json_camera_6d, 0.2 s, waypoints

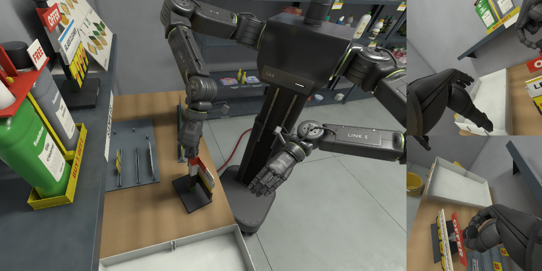R -29 48 645, 0 58 81, -36 76 -54, 25, tips 13 20 104, 21 57 106, 6 59 105, -8 34 49, -18 34 44. L 161 136 577, -48 75 46, 56 -14 81, 81, tips 13 10 103, 18 -89 104, 3 -90 105, -11 -90 102, -24 -88 86. Base. Camera 1609, 7 -71 -70
{"right": {"position": [-0.029, 0.048, 0.645], "rotation": [0.933, 0.296, -0.206, -0.361, 0.759, -0.543], "gripper": 0.025, "thumb": [0.013, 0.020, 0.104], "index": [0.021, 0.057, 0.106], "middle": [0.006, 0.059, 0.105], "ring": [-0.008, 0.034, 0.049], "little": [-0.018, 0.034, 0.044]}, "left": {"position": [0.161, 0.136, 0.577], "rotation": [-0.672, -0.649, 0.356, 0.563, -0.137, 0.815], "gripper": 0.081, "thumb": [0.013, 0.010, 0.103], "index": [0.018, -0.089, 0.104], "middle": [0.003, -0.090, 0.105], "ring": [-0.011, -0.090, 0.102], "little": [-0.024, -0.088, 0.086]}, "base": [0.000, 0.000, 0.000]}

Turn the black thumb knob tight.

{"right": {"position": [-0.033, 0.049, 0.645], "rotation": [0.144, 0.701, -0.698, -0.985, 0.171, -0.031], "gripper": 0.011, "thumb": [0.013, 0.031, 0.102], "index": [0.019, 0.050, 0.104], "middle": [0.006, 0.051, 0.103], "ring": [-0.008, 0.034, 0.048], "little": [-0.017, 0.034, 0.044]}, "left": {"position": [0.161, 0.136, 0.578], "rotation": [-0.670, -0.647, 0.363, 0.567, -0.132, 0.813], "gripper": 0.081, "thumb": [0.013, 0.010, 0.103], "index": [0.018, -0.089, 0.104], "middle": [0.003, -0.090, 0.105], "ring": [-0.011, -0.090, 0.102], "little": [-0.024, -0.088, 0.086]}, "base": [0.000, -0.001, 0.000]}
